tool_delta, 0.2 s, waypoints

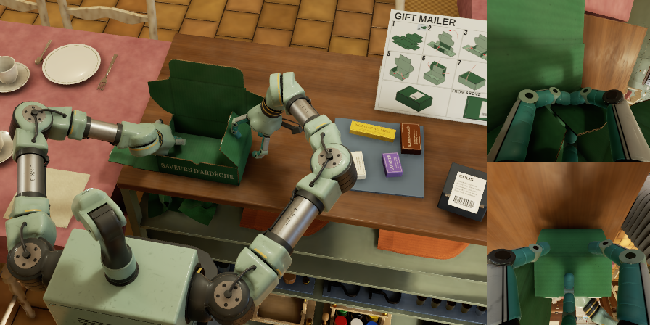R -15 1449 1204, -35 93 8, -66 -18 -73, 64, tips 0 -40 143, 35 20 143, -33 20 142. L -257 1540 1289, 17 76 63, -33 -56 76, 0, tips 0 8 132, 5 0 132, -11 -3 132. Base. Camera 1555, -2 79 61, 100 3 0

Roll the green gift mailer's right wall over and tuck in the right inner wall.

R488506534504507500503t500500500i500500500m497501501 L503493510498498500508t500485489i481508481m522509481 B500500500
